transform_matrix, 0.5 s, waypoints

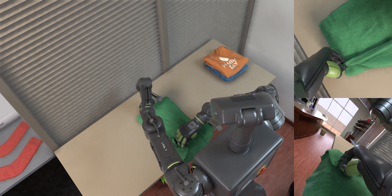R 294 -1 33, -1 47 -88, 9 88 47, 0, tips 17 46 122, 23 58 125, 4 54 124, -13 51 122, -27 53 109. L 593 25 27, 0 65 -76, -13 76 64, 0, tips 17 -44 122, 22 -59 125, 4 -58 125, -13 -53 122, -28 -56 109. Base. Camera -174 439 1290, 52 -31 -79, -63 -77 -12
right matrix: -0.996 0.089 -0.006 0.294 0.075 0.879 0.471 -0.001 0.047 0.468 -0.882 0.033; gripper: 0.000; thumb: 0.017 0.046 0.122; index: 0.023 0.058 0.125; middle: 0.004 0.054 0.124; ring: -0.013 0.051 0.122; little: -0.027 0.053 0.109
left matrix: -0.992 -0.127 0.002 0.593 -0.096 0.756 0.648 0.025 -0.084 0.642 -0.762 0.027; gripper: 0.000; thumb: 0.017 -0.044 0.122; index: 0.022 -0.059 0.125; middle: 0.004 -0.058 0.125; ring: -0.013 -0.053 0.122; little: -0.028 -0.056 0.109
base: 0.000 0.000 0.000

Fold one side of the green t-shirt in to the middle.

right matrix: -0.996 0.087 -0.005 0.294 0.075 0.880 0.469 -0.004 0.045 0.467 -0.883 0.035; gripper: 0.006; thumb: 0.015 0.034 0.125; index: 0.021 0.060 0.125; middle: 0.004 0.061 0.125; ring: -0.013 0.058 0.122; little: -0.028 0.060 0.109
left matrix: -0.992 -0.126 -0.001 0.592 -0.098 0.770 0.630 0.022 -0.078 0.625 -0.776 0.030; gripper: 0.007; thumb: 0.015 -0.034 0.124; index: 0.021 -0.061 0.125; middle: 0.004 -0.061 0.126; ring: -0.013 -0.061 0.122; little: -0.028 -0.062 0.109
